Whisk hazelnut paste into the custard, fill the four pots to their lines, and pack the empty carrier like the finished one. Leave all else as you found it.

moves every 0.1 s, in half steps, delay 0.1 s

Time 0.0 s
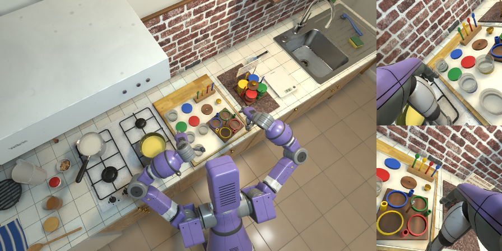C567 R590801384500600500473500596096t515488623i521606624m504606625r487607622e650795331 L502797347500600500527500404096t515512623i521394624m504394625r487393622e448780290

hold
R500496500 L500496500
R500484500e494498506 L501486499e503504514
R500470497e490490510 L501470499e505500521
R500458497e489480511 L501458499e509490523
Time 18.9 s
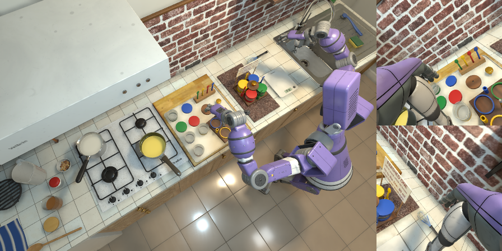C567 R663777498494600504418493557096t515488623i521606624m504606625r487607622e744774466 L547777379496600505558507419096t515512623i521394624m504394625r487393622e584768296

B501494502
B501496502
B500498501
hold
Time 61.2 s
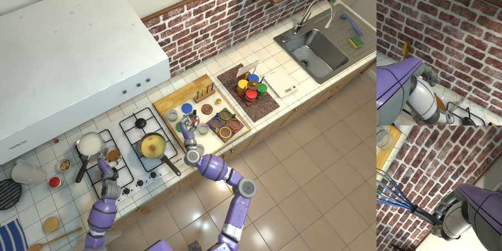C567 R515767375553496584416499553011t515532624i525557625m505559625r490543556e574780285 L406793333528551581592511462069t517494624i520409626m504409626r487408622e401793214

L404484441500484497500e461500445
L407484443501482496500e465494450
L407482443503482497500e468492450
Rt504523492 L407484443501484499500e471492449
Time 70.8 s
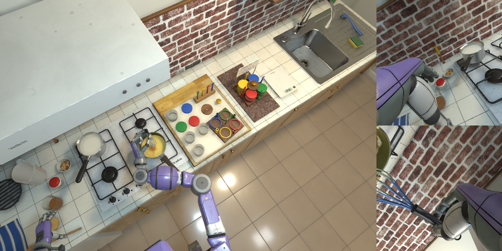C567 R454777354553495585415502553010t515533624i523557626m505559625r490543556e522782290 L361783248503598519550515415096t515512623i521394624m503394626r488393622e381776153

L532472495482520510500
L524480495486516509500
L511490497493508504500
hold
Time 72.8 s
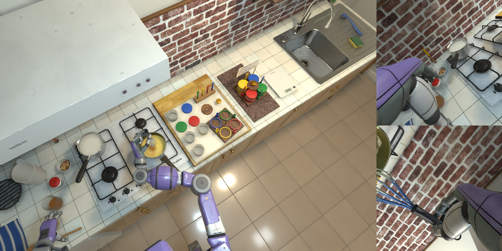C567 R454777354553495585415502553010t515533624i523557626m505559625r490543556e522782290 L367777246497600507537507408096t515512623i521394624m503394626r488393622e381773159

hold
hold
hold
hold
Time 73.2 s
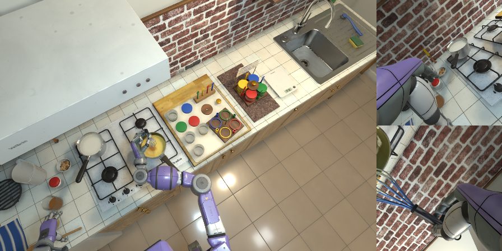C567 R454777354553495585415502553010t515533624i523557626m505559625r490543556e522782290 L367777246497600507537507408096t515512623i521394624m503394626r488393622e381773159

hold
hold
hold
hold
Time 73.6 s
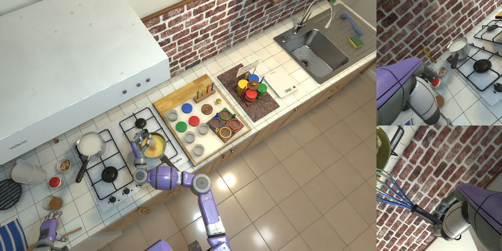C567 R454777354553495585415502553010t515533624i523557626m505559625r490543556e522782290 L367777246497600507537507408096t515512623i521394624m503394626r488393622e381773159

hold
R500520500
R500540500
R500558500
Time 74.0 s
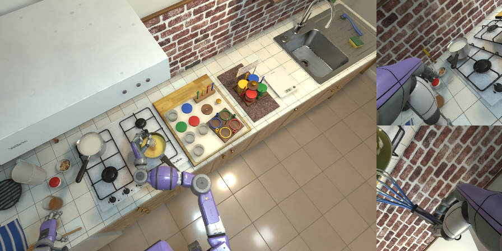C567 R454780354553496585415501553010t515533624i523557626m505559625r490543556e522783290 L367777246497600507537507408096t515512623i521394624m503394626r488393622e381773159

R500560500
R501558499
R499548499
R486536500e486510495
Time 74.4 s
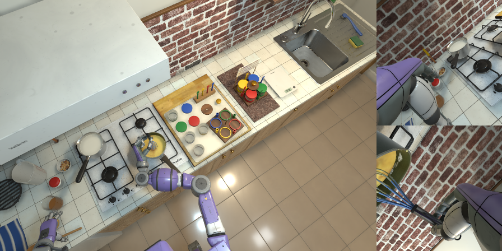C567 R454792354553495585415502553010t515533624i523557626m505559625r490543556e522789290 L367777247497600507537507408096t515512623i521394624m503394626r488393622e381773159

R476530496
R484516473
R504508453
R538498473
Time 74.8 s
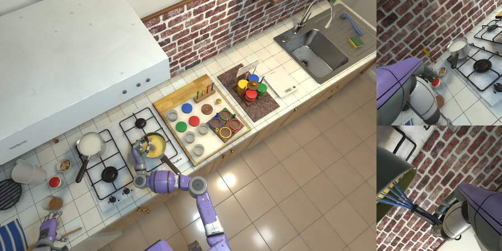C567 R451797351553495585415502553010t515533624i523557626m505559625r490543556e519792288 L367778247497600507537507408096t515512623i521394624m503394626r488393622e381773159

R560500508
R550500546
R515500565
R471500558e462490493
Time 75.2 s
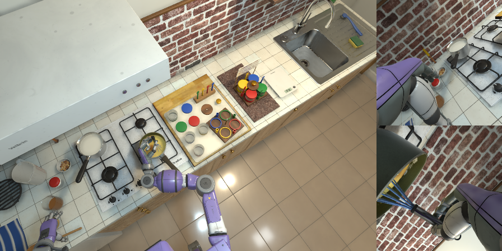C567 R460797354553496585415501553010t515533624i523557626m505559625r490543556e528792290 L367777247497600507537507408096t515512623i521394624m503394626r488393622e381773159

R441500532e433490485
R435498490e435494484
R447500454
R486500437
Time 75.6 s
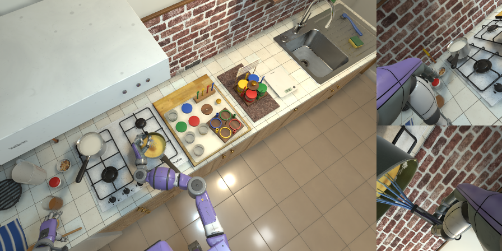C567 R450797358553496584416502553010t515533624i523557626m505559625r490543556e518791288 L367778247497600507537507408096t515512623i521394624m503394626r488393622e381772159

R526498439
R558500469
R569500506
R549500545
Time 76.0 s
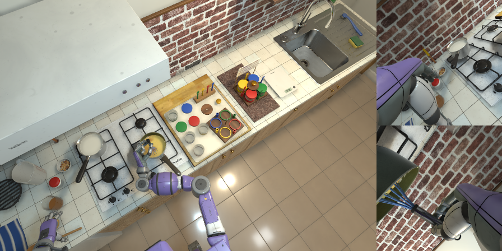C567 R456797349553496585415501553010t515533624i523557626m505559625r490543556e523792289 L367777246497600507537507408096t515512623i521394624m503394626r488393622e381773159

R515500565e506488503
R471500558
R441500532
R435500490
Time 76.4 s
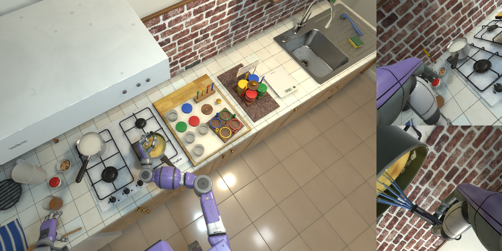C567 R456797360553495584416502553010t515533624i523557626m505559625r490543556e525791290 L367777247497600507537507408096t515512623i521394624m503394626r488393622e381772159

R447498454
R486498437
R526500439
R558500469e560498516
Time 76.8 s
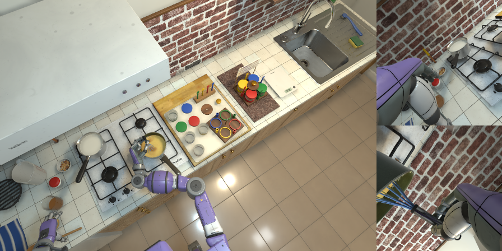C567 R449797351553495585415502553010t515533624i523557626m505559625r490543556e517792287 L367778246497600507537507408096t515512623i521394624m503394626r488393622e381772159

R568500508
R549500545
R515504565
R471500558
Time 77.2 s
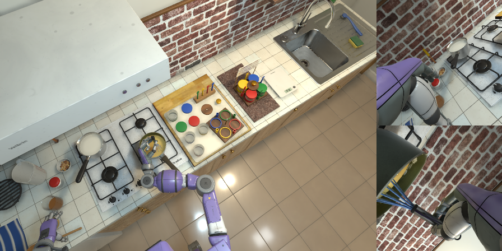C567 R460797354553496585415502553010t515533624i523557626m505559625r490543556e528792290 L367777247497600507537507408096t515512623i521394624m503394626r488393622e381772159

R441498532
R433500491
R447500454
R485500435e497500500
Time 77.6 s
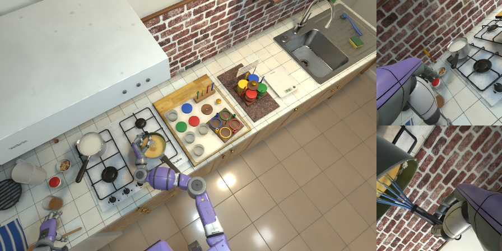C567 R450797358553496584416502553010t515533624i523557626m505559625r490543556e518792288 L367778247497600507537507408096t515512623i521394624m503394626r488393622e381772159

R526498439e536498512
R560500469
R568500508
R550500546
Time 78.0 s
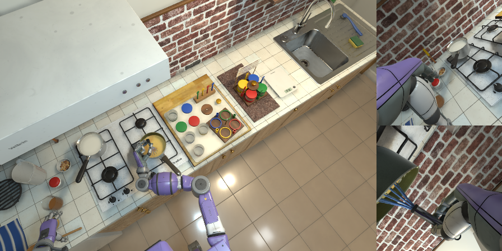C567 R456797349553495585415501553010t515533624i523557626m505559625r490543556e522792289 L367777246497600507537507408096t515512623i521394624m503394626r488393622e381773159

R515500565
R473500557
R441500532
R433500491e435492484
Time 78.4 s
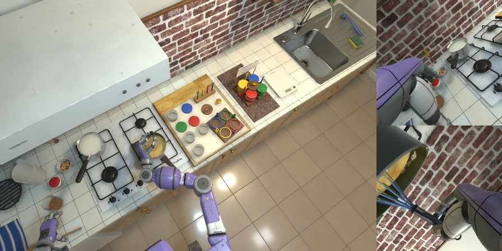C567 R456797360553496584416502554010t515533624i523557626m505559625r490543556e525792290 L367777247497600507537507408096t515512623i521394624m503394626r488393622e381773159

R447498454
R485498435
R526500439
R559500471
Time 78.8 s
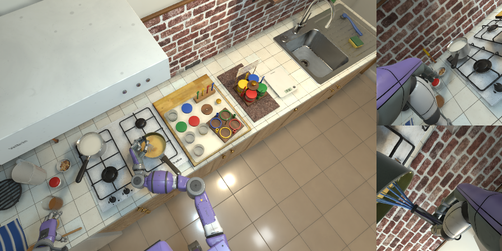C567 R449797351553495585415502553010t515533624i523557626m505559625r490543556e516792288 L367778246497600507537507408096t515512623i521394624m503394626r488393622e381773159

R569500506
R549500545
R516500566
R471500558e462488493
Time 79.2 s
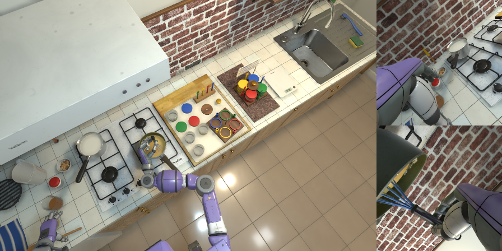C567 R460797354553496585415502553010t515533624i523557626m505559625r490543556e528792290 L367777247497600507537507408096t515512623i521394624m503394626r488393622e381773159

R441500535
R433498491
R447500454
R488500435
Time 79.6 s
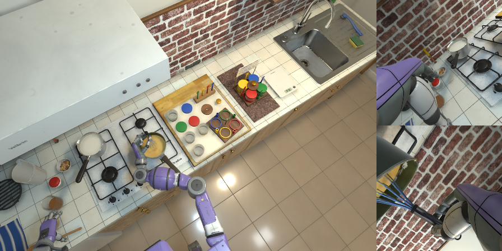C567 R450797358553495584415502553010t515533624i523557626m505559625r490543556e518791288 L367778247497600507537507408096t515512623i521394624m503394626r488393622e381772159

R527500437
R558500469e561500518
R568500508e567494517
R549500545
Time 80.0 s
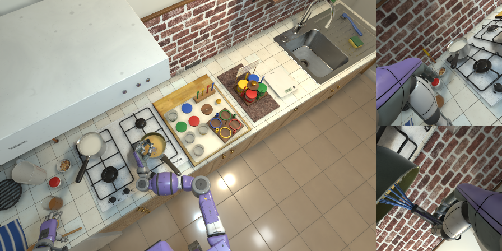C567 R456797348553495585415501553010t515533624i523557626m505559625r490543556e523792289 L367778246497600507537507408096t515512623i521394624m503394626r488393622e381773159

R516500566
R473500557
R441500535
R433498491
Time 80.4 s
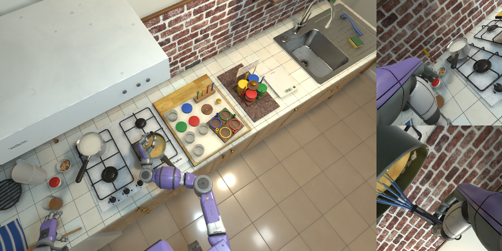C567 R457797360553496584416502553010t515533624i523557626m505559625r490543556e525792290 L367777247497600507537507408096t515512623i521394624m503394626r488393622e381773159

R447498454
R486500434e499500499
R526500439
R558498469
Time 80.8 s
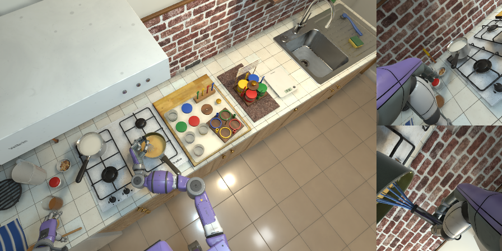C567 R449797351553495585415502553010t515533624i523557626m505559625r490543556e516792288 L367777246497600507537507408096t515512623i521394624m503394626r488393622e381773159

R568502508
R550502546
R516500566
R473498557
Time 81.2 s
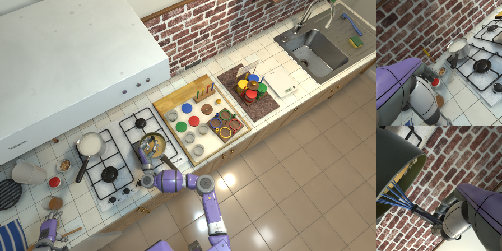C567 R460797354553495585415502553010t515533624i523557626m505559625r490543556e528792290 L367777247497600507537507408096t515512623i521394624m503394626r488393622e381773159

R444500535
R454500516
R479500505e480492495
hold
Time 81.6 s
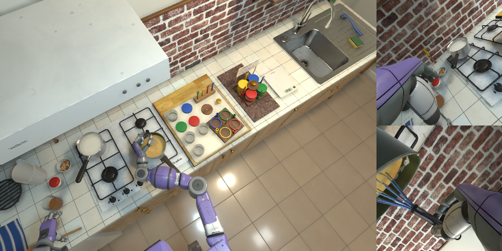C567 R452797361553495584415502553010t515533624i523557626m505559625r490543556e518791288 L367778246497600507537507408096t515512623i521394624m503394626r488393622e381773159

hold
R500500500
R494500494
R477500472
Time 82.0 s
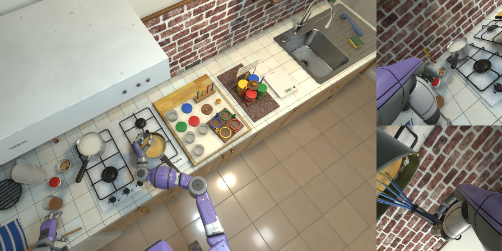C567 R452797361553495585415502553010t515533624i523557626m505559625r490543556e519791288 L367777247497600507537507408096t515512623i521394624m503394626r488393622e381772159

R467500448t504522492i498486494
R491500435
R529500442
R562500474e564496517
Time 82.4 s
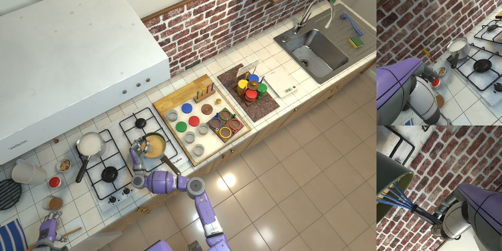C567 R449797350553495585415502553010t515532624i525557626m505559625r490543556e517792287 L366778246497600507537507408096t515512623i521394624m503394626r488393622e381772159

R569500512e565494516
R549500550
R512500568
R470500557
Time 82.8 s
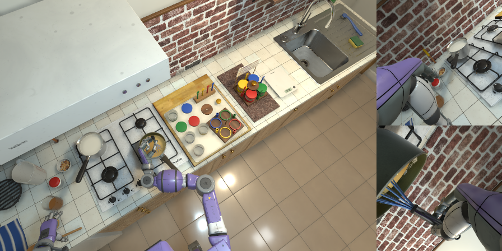C567 R460797356553495585415502553010t515532624i525557626m505559625r490543556e527792290 L367777247497600507537507408096t515512623i521394624m503394626r488393622e381773159

R440500531
R433500485
R450498451
R491500435e503500500
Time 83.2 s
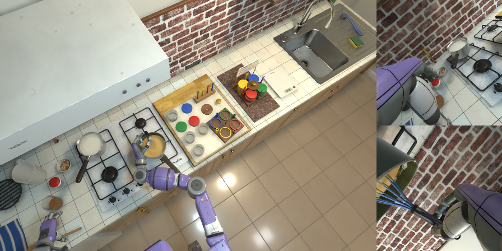C567 R449797357553495585415502553010t515532624i525557626m505559625r490543556e517792288 L367778247497600507537507408096t515512623i521394624m503394626r488393622e381773159

R530500443e538498512
R560500475
R568500510
R546498547
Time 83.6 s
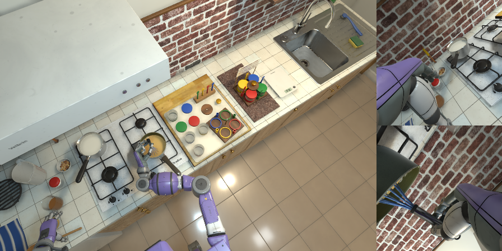C567 R456797349553496585415502553010t515532624i525557626m505559625r490543556e523792289 L367778246497600507537507408096t515512623i521394624m503394626r488393622e381773159

R512500565
R468502558
R440500531
R433500485
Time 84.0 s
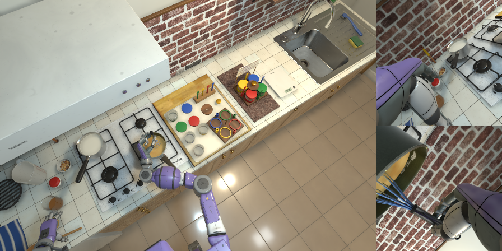C567 R456797360553496584416502554010t515532624i525557626m505559625r490543556e525792290 L367777247497600507537507408096t515512623i521394624m503394626r488393622e381773159

R450498451e459496488
R491500435e503498500
R532498442e540502511
R560500475e562504516
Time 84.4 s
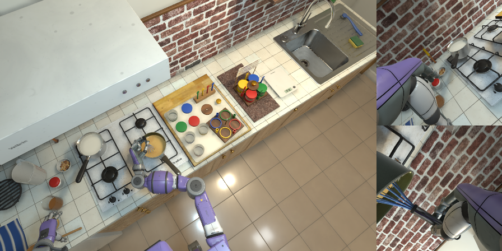C567 R449797350553495585415502553010t515532624i525557626m505559625r490543556e517791288 L367777246497600507537507408096t515512623i521394624m503394626r488393622e381772159

R567500512e565500516
R546502547e538496509
R512500565
R468498556
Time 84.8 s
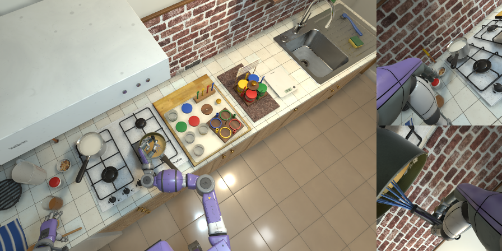C567 R460797354553496585415502553010t515532624i525557626m505559625r490543556e528792290 L367777246497600507537507408096t515512623i521394624m503394626r488393622e381773159

R440500531
R435500487t505523491
R450500451
R489500434
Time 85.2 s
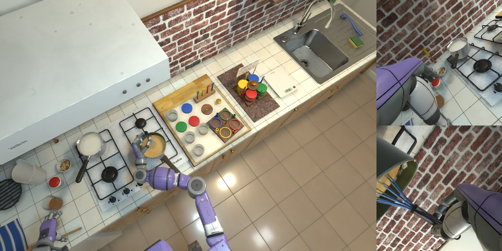C567 R449797357553495584415502553010t515532624i525557626m505559625r490543556e518791288 L367778247497600507537507408096t515512623i521394624m503394626r488393622e381773159

R529500442e540500511
R560500472
R568500510
R547502549
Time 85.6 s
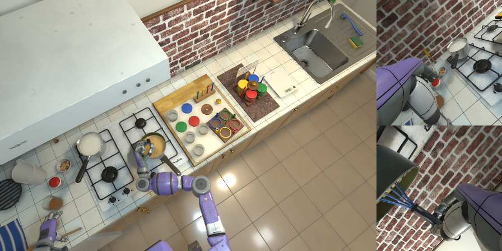C567 R456797349553495585415501553010t516532624i525557626m505558625r490543556e523792289 L367777246497600507537507408096t515512623i521394624m503394626r488393622e381772159

R512500568
R468500558
R440500528
R435500484e438494484
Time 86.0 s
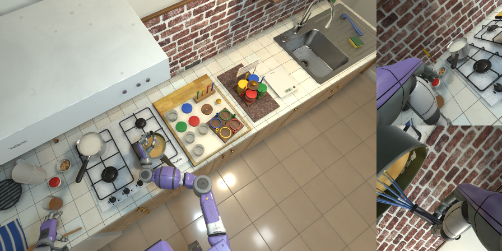C567 R456797360553496584416502554010t516532624i525557626m505559625r490543556e524792290 L367777247497600507537507408096t515512623i521394624m503394626r488393622e381772159

R450500451
R491500435
R530500443
R559500474t503522492i496485494m500493497
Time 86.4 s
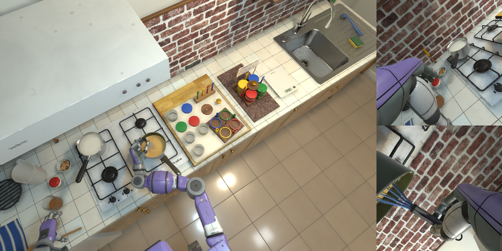C567 R449797350553495585415502553010t517532624i525558626m505558625r490543556e517792287 L367778246497600507537507408096t515512623i521394624m503394626r488393622e381772159

R568500510
R546500547e541492509
R511500566
R468498556
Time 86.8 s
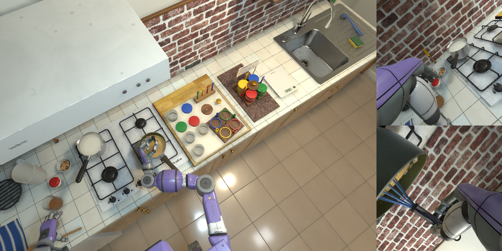C567 R460797355553495585415501553010t516533624i524557626m506558625r490543556e528792290 L367777247497600507537507408096t515512623i521394624m503394626r488393622e381772159

R440500531
R435500487
R450500451
R489500434e501500501
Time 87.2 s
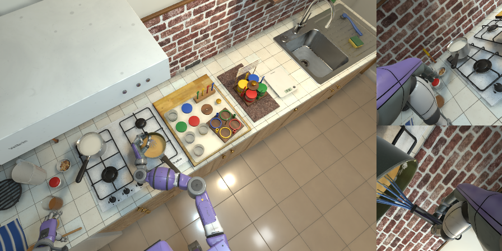C567 R449797357553495584415502553010t516533624i524557626m506559625r490543556e517791288 L367778247497600507537507408096t515512623i521394624m503394626r488393622e381772159

R530500440
R562500474
R567498512
R546500547
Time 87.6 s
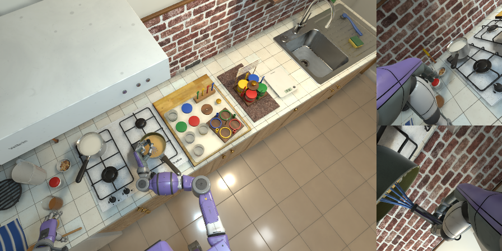C567 R456797349553496585415501553010t516533624i524557626m506559625r490543556e523792289 L367777246497600507537507408096t515512623i521394624m503394626r488393622e381773159

R512500565
R470500557
R438500529
R432500487e433494483
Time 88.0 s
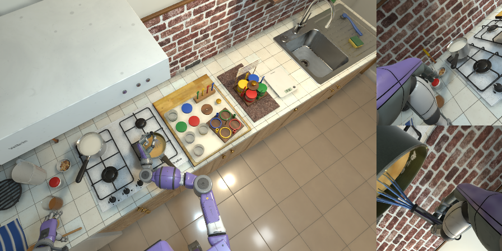C567 R456797360553496584416502554010t516533624i524557626m506559625r490543556e525792290 L367777247497600507537507408096t515512623i521394624m503394626r488393622e381773159

R451500453e462496488
R492498436e503500500
R530500440t502522492m500491496
R560500472
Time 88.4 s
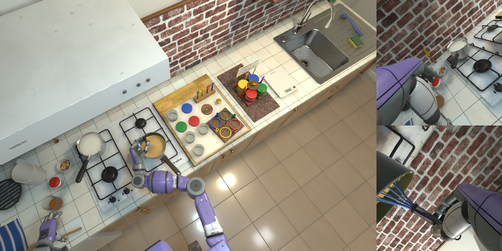C567 R449797350553495585415502553010t516533624i524557626m506559625r490543556e517791288 L367777246497600507537507408096t515512623i521394624m503394626r488393622e381772159

R568502510
R546500547
R511500566
R467498557
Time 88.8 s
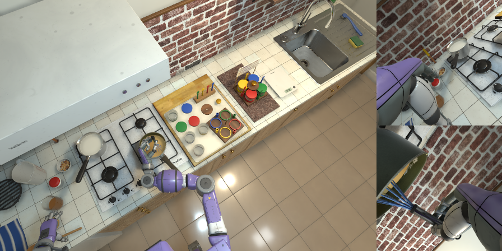C567 R460797354553496585415502553010t515533624i524557626m506559625r490543556e528792290 L367777247497600507537507408096t515512623i521394624m503394626r488393622e381772159

R438500529
R433500485e436492485
R453500451
R491498435
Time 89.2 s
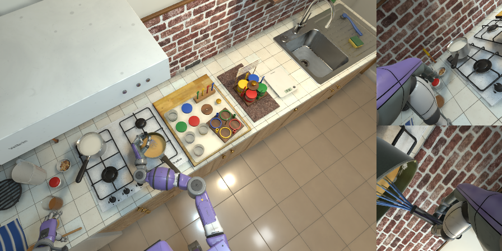C567 R449797357553495584415502553010t515533624i524557626m506559625r490543556e517791288 L367778247497600507537507408096t515512623i521394624m503394626r488393622e381773159

R532498442
R560500472
R567500512
R547500549
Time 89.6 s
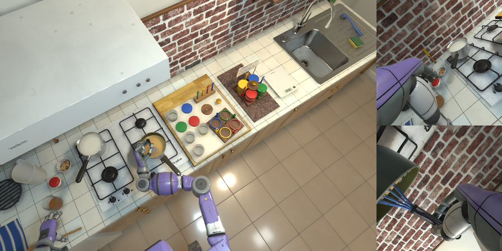C567 R456797349553496585415501553010t515533624i524557626m506559625r490543556e523792289 L367777246497600507537507408096t515512623i521394624m503394626r488393622e381773159

R511500566e501490501
R468500556
R444500535
R456500513
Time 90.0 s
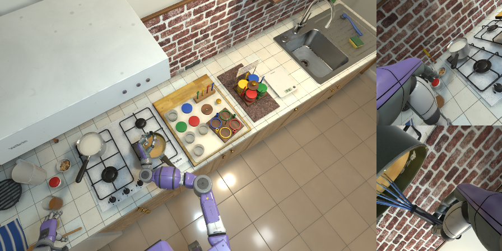C567 R456797360553496584415502553010t515533624i524557626m506559625r490543556e525791290 L367777247497600507537507408096t515512623i521394624m503394626r488393622e381773159

R483498503t504522492i497486494
hold
hold
hold
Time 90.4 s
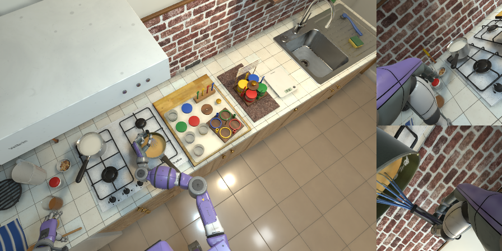C567 R452797361553496585415502553010t515533624i524557626m506559625r490543556e518791288 L367777247497600507537507408096t515512623i521394624m503394626r488393622e381773159

R478500473
R467500448
R486500434
R526500439e534500511
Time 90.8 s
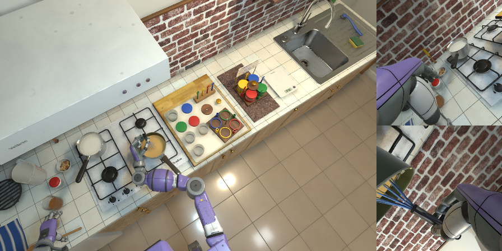C567 R448797354553495585415502553010t515533624i524557626m506559625r490543556e516792287 L367778246497600507537507408096t515512623i521394624m503394626r488393622e381773159

R558500469
R569500509
R550502546
R515502565
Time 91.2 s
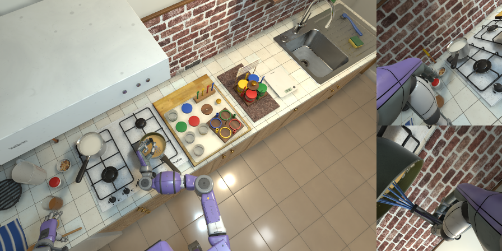C567 R459797351553496585415501553010t515533624i524557626m506559625r490543556e526792290 L367777246497600507537507408096t515512623i521394624m503394626r488393622e381773159

R473500557
R441500532
R433500491
R448498455e457496486
